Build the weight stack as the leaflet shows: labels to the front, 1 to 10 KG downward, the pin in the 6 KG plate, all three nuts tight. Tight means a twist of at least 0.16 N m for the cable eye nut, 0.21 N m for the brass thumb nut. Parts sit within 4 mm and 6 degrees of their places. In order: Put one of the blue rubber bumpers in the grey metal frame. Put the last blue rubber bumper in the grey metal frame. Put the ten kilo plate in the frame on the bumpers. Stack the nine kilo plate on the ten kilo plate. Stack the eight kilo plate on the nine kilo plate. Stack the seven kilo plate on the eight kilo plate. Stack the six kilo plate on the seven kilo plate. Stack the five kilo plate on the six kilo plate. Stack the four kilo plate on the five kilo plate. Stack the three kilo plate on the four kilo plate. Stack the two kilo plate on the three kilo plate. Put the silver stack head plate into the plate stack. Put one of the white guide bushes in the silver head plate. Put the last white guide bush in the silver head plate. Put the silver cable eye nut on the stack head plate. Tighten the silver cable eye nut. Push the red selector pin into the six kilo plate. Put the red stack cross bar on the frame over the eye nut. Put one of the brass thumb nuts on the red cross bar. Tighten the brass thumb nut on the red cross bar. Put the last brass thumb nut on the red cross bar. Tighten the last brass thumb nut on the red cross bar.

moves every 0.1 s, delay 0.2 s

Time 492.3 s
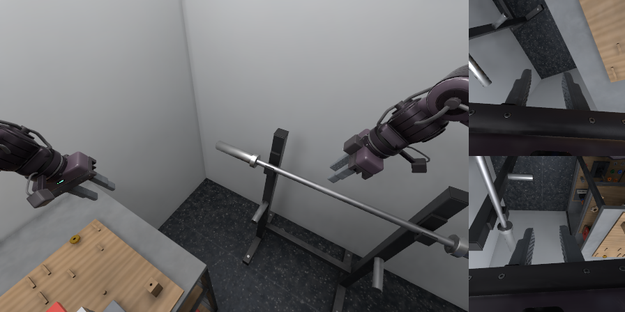C544 R567605341466592520455503411034e628555265 L414613333528593524414535462041e372544248

L476527501493475497500e499512499
L476527501494475497500
L476527501494475497500
L477526501493475498500
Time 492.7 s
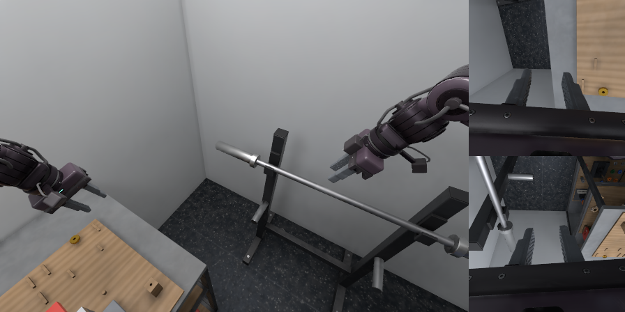C544 R567604341466592520455503411034e628554265 L402627334522595523441532426041e371549247

L477527501493475498500
L477527501494475498500
L476526501494475499500
L476526500494475500500
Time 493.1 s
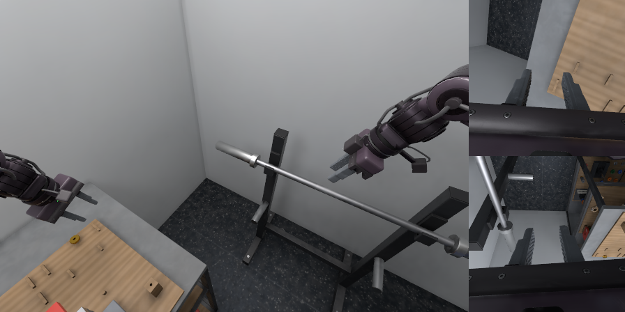C544 R567604341466592520455503411034e628554265 L392637334517596521471526408041e371550249

L477527500494475501500
L477526501494475501500
L476526500494475501500
L476526500494475501500
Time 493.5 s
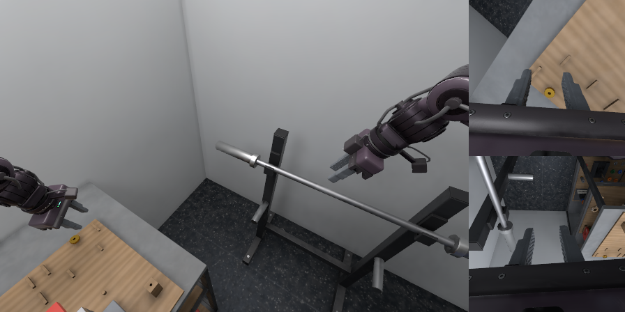C544 R567604341466592520455503411034e628554265 L381649334511598518509517402041e372552254

L477526500495475501500
L477526500495475500500
L477526499494475500500
L477526499494475501500
